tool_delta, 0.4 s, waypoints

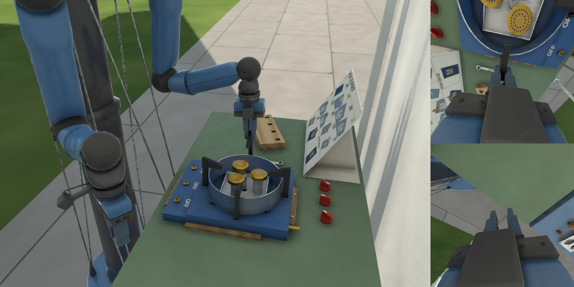R -222 587 576, 0 100 0, 59 -1 -81, 24. L 109 597 1038, 6 100 -5, -97 7 24, 12. Base. Camera 768, -1 52 85, 100 1 0

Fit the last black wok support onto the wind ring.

R500500500501501500500 L500501508500500500488 B500500499
